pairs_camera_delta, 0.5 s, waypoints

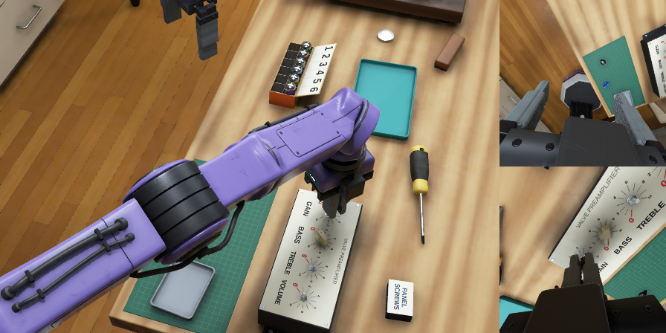R 138 65 1129, 1 61 79, -89 37 -28, 8. L -93 -209 1072, 1 62 78, 57 64 -51, 94. Camera 1014, -1 -62 -78

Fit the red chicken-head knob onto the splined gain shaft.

R: position x=+0 y=+9 z=+12 rotation rx=+0.0 ry=+0.0 rz=-0.1 grip=-8 | L: position x=+0 y=+0 z=+0
